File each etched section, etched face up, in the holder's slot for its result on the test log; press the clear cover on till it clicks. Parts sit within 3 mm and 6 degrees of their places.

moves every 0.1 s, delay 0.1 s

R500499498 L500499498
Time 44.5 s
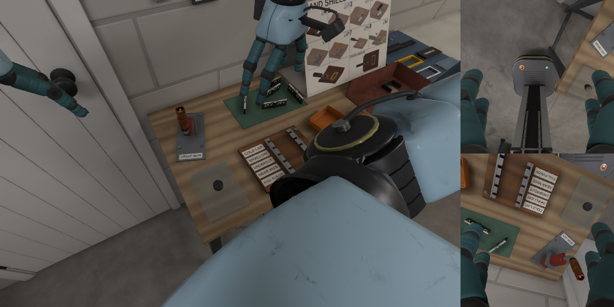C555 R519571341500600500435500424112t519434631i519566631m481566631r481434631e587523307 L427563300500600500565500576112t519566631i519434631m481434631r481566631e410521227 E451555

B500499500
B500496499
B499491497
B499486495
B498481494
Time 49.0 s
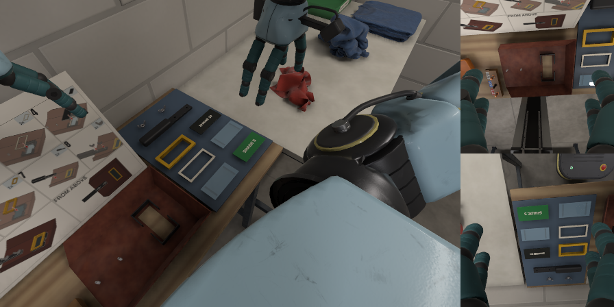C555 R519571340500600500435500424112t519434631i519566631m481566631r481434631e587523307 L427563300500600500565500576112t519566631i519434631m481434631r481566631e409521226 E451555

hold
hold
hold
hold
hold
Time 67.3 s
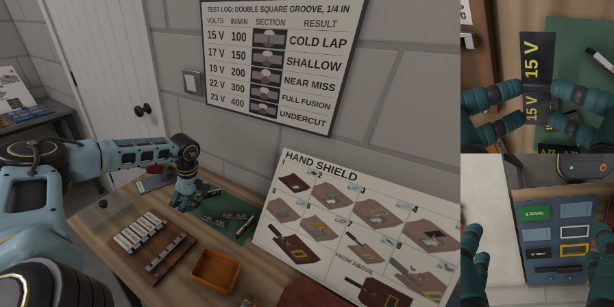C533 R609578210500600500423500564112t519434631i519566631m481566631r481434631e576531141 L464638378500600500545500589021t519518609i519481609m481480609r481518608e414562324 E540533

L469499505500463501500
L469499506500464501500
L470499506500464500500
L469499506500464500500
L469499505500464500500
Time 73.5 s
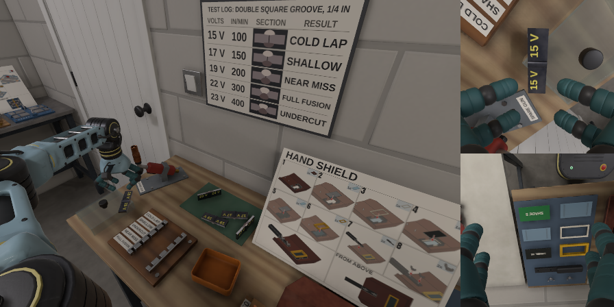C533 R609578210500600500423500564112t519434631i519566631m481566631r481434631e577531141 L407631391500600500401500486039t519528614i519473613m481472613r481528613e405565315 E540533

Lt500532518i500465519m500466519r500534519
Lt500530510i500470511m500470511r500530511
Lm500483504r500517504
Lt500508500i500491500m500491500r500509500
hold
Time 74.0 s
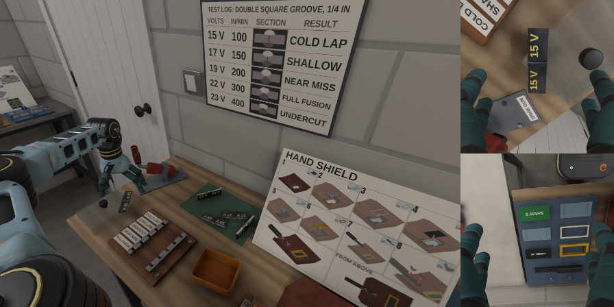C533 R609578210500600500423500564112t519434631i519566631m481566631r481434631e577531141 L407631391500600500401500486112t519566631i519435631m481436632r481564631e405565315 E540533

hold
L503499497500506500500t500495500i500505500m500504500r500495500
L506500496500513500500i500505500
L507500495500522500500
L507500495500529500500t500498500m500502500r500499500
L506499495500534500500t500497500i500505501m500505501r500494501
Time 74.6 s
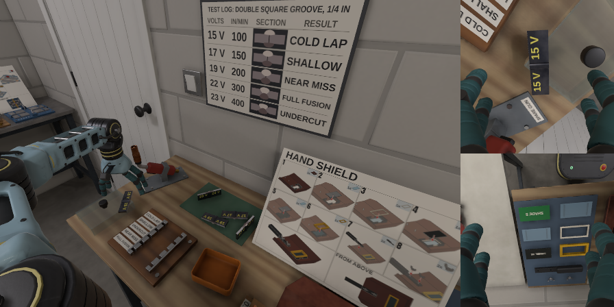C533 R609578210500600500423500564112t519434631i519566631m481566631r481434631e577531141 L409631390500600500400500501106t519561632i519439632m481439632r481560631e404565315 E540533

L506499496500536500500t500498500i500502500m500502500r500499500
L506500496500536500500t500498500i500505501m500504501r500495501
L506500496500536500500t500501499i500498499m500498499r500501499
L506500496500537500500t500497501i500504501m500504501r500495501
L506501496500537500500t500501499i500499499m500499499r500502499
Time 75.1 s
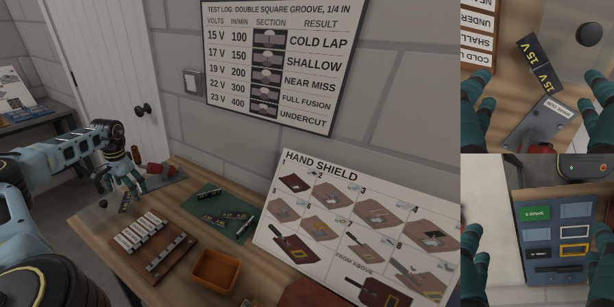C533 R609578210500600500423500564112t519434631i519566631m481566631r481434631e577531141 L411631389500600500412500547101t519559631i519442632m481441632r481557632e404565314 E540533

L506501496500537500500i500499499
L506502496500536500500t500502499
L505502496500536500500
L504503497500536500500r500501500
L503504497500536500500
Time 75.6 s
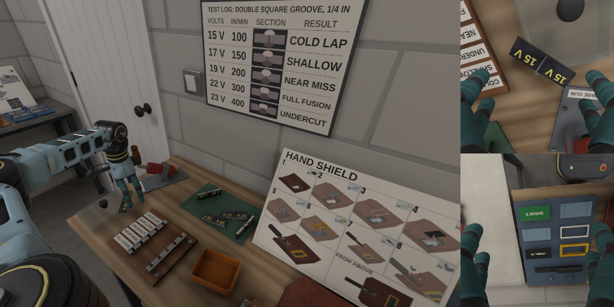C533 R609578210500600500423500564112t519434631i519566631m481566631r481434631e577531141 L414632388500600500446500584102t519559631i519441631m481441631r481558631e403564313 E540533

L503505498500535500500
L502506498500529500500e501503500
L502506498500521500500e501503500
L501505498500512500500e501503500
Le501502499
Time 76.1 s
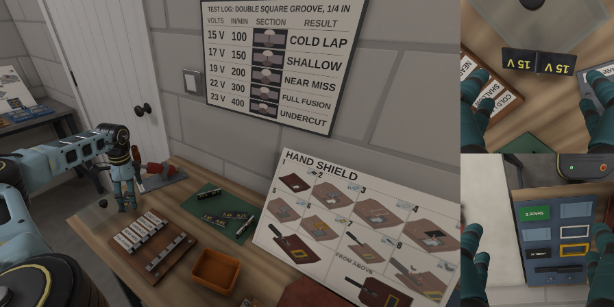C533 R609578210500600500423500564112t519434631i519566631m481566631r481434631e577531141 L415634388500600500484500599102t519560631i519441631m481441631r481559631e403565313 E540533

hold
L500499499
hold
hold
hold
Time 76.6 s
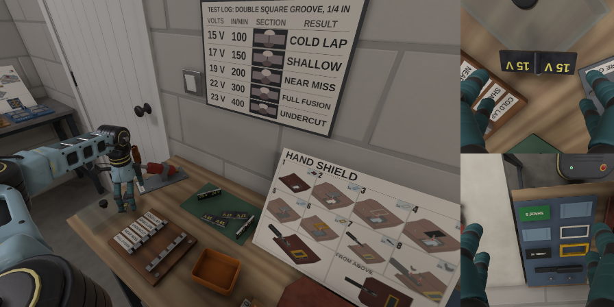C533 R609578210500600500423500564112t519434631i519566631m481566631r481434631e577531141 L415635387500600500487500599102t519560631i519441631m481441631r481559631e403565313 E540533

L501502500501501508500
L501505500503501516500
L503508500504500523500
L503510500504499526500
L503512500502499527500
L502513500500499525500
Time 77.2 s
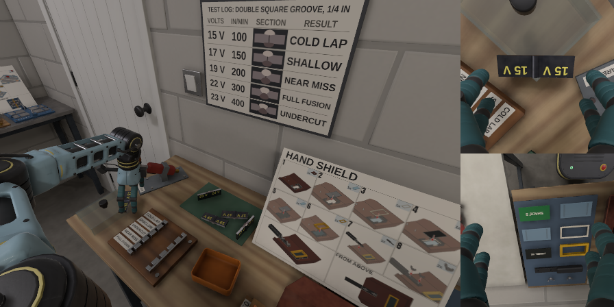C533 R609578210500600500423500564112t519434631i519566631m481566631r481434631e577531141 L415638388476597503487494599102t519560631i519441631m481441631r481559631e406565316 E540533

L502513500499499518500
L501511499
L500507499
L500504499
hold
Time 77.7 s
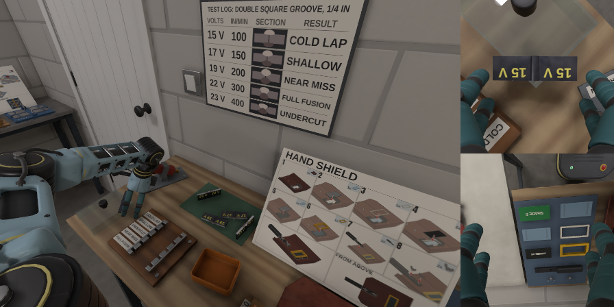C533 R609578210500600500423500564112t519434631i519566631m481566631r481434631e577531141 L415642388458591501488493599102t519560631i519441631m481441631r481559631e410565321 E540533

hold
hold
L500502498501500501500t500494500i500506500m500506500r500494500
L500503497m500510500r500490500
Lt500494500m500505500r500495500
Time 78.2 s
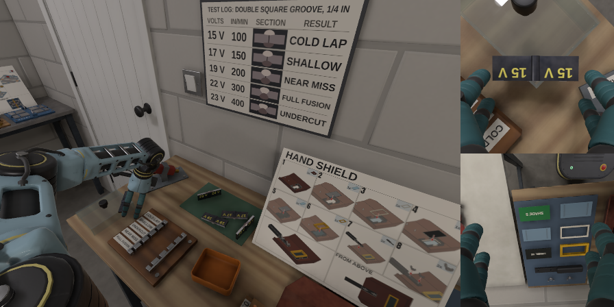C533 R609578210500600500423500564112t519434631i519566631m481566631r481434631e577531141 L415643388457590501488493599094t519555631i519445631m481442630r481554631e410565321 E540533

Lt500494500i500505500m500507501r500495500
Li500505500m500508501r500497500
Lt500497501i500505501m500508502r500495501
Lt500494501i500510501m500513502r500490501
Lt500490501i500515501m500518502r500486501
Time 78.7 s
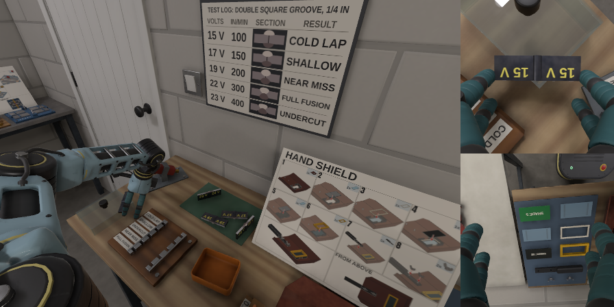C533 R609579210500600500423500564112t519434631i519566631m481566631r481434631e577531142 L415643388457590501488493599086t519551631i519449631m481445630r481547632e410565322 E540533

Li500514501
Lt500488500i500516500m500515500r500490499
Lt500490501i500514501m500506500r500497500
Lt500493501i500511501m500499500r500502500
L499500499499500500500t500495501i500509501m500494500r500506500
L499498499498500500500t500496501i500507501m500492500r500508500
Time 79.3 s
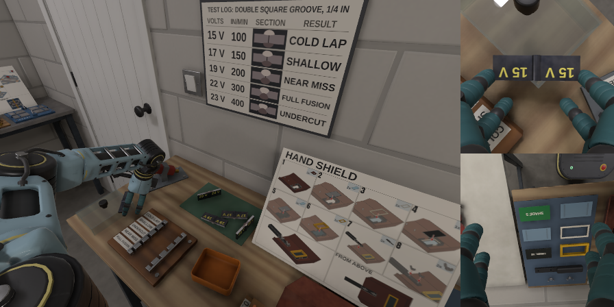C533 R609578210500600500423500564112t519434631i519566631m481566631r481434631e577531141 L415643388457590502488492599085t519550631i519448631m481462632r481536632e410566321 E540533

L498496500496500499500t500497501i500506501m500493500r500507500
L498494500495500499500i500505501m500495500r500506500
L497492500495500499500t500497500m500496500
L497490499496500499500t500494500i500510501m500503500r500497500
L496490498497500500500t500490500i500516501m500510500r500490500
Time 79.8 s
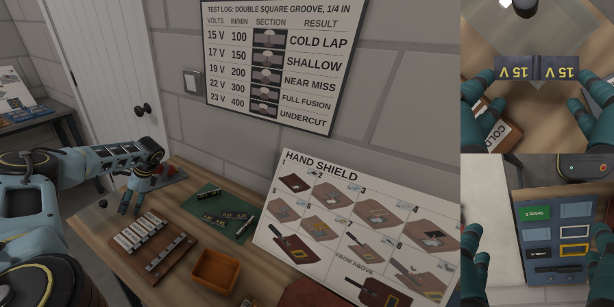C533 R609578210500600500423500564112t519434631i519566631m481566631r481434631e577531141 L414641387458591497487498599086t519550631i519448631m481454632r481545632e412565322 E540533

L495490498499500499500t500489501i500518501m500511500r500489500
L495491498500500495500t500491501i500516501m500507500r500493500
L496492498502500489500t500493501i500512501m500499500r500501500
L496492499502500482500t500495500i500510501m500494500r500505500
L496492498503500478500t500496500i500508501m500493500r500507500
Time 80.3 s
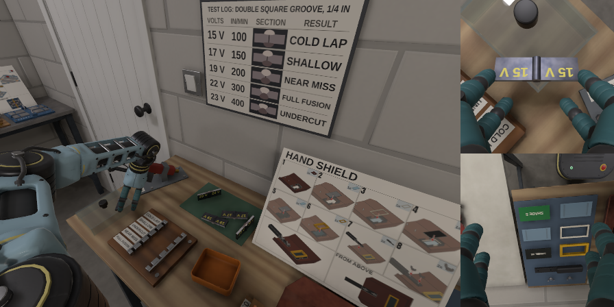C533 R609578210500600500423500564112t519434631i519566631m481566631r481434631e577531141 L413638387464593496487499599085t519550631i519448631m481462632r481536632e408565319 E540533

L496492499503500476500t500497500i500506501m500493500r500507500
L496493498503500475500i500505500m500494499r500506499
L495493498503500475500t500497500r500505499
L494494498503500475500t500495501i500508501m500501500r500500499
L494494498504500475500t500493500i500511501m500505500r500496500
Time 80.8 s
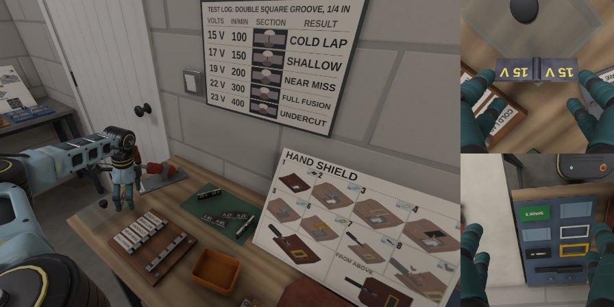C533 R609578210500600500423500564112t519434631i519566631m481566631r481434631e577531141 L412636387496600499487500599086t519551631i519448631m481454631r481545631e403565313 E540533

L494495499504500474500m500504500
L494495498504500474500t500495500i500509501m500501500r500498500
L494496498503500474500t500496501i500507501m500498500r500501500
L494496498503500475500t500497501i500506501m500497500r500503500
L494497498503500475500i500505501m500496500r500504500
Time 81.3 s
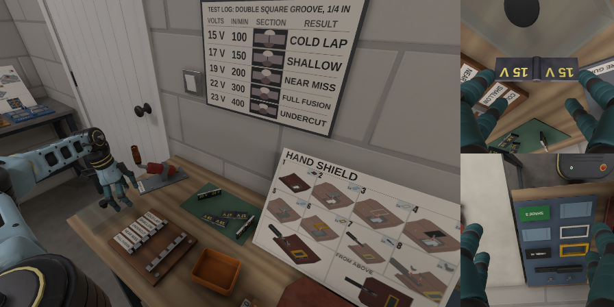C533 R609578210500600500423500564112t519434631i519566631m481566631r481434631e577531141 L411635387531595504488500599086t519550631i519448631m481456632r481542631e401566310 E540533

L494498498503499475500t500497500r500504500
L494498499504499476500m500499500r500501500
L495498500503499483500t500493500i500512500m500505500r500495500
L497499501t500489501i500517501m500511500r500489500
L499500500t500491501i500515501m500508500r500491500
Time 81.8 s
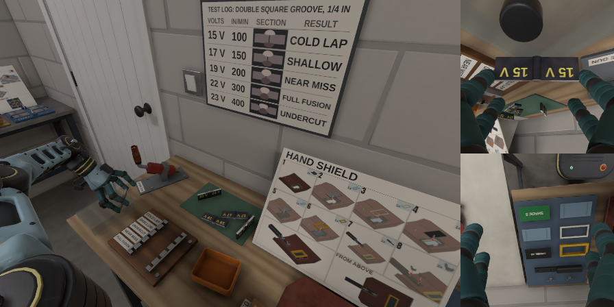C533 R609578210500600500423500564112t519434631i519566631m481566631r481434631e577531141 L409634386558581507487500599085t519550631i519449631m481456632r481543631e405567315 E540533

L499501499501500499500t500493501i500511501m500502500r500498500
L500501499t500495501i500509501m500496500r500504500
Lt500496501i500507501m500494500r500507500
Li500506501m500494500r500507500
Lt500497500i501505500m500495500
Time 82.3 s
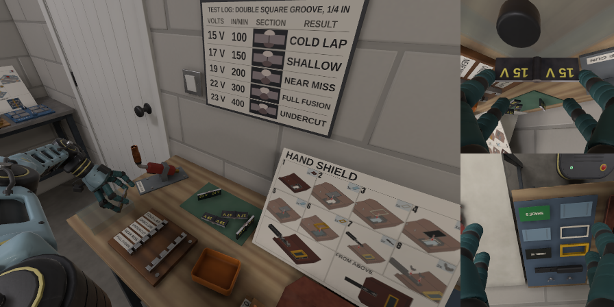C533 R609578210500600500423500564112t519434631i519566631m481566631r481434631e577531141 L409635387559580508487499599086t519551631i519449631m481457632r481541632e405567316 E540533

Li501504500m500496500r500504500
Lt500496500i501508501m500499500r500499500
L500500499t500493500i501512501m500504500r500495500
L499500499r500495500
L498501499t500495501i501509501m500502500r500498500
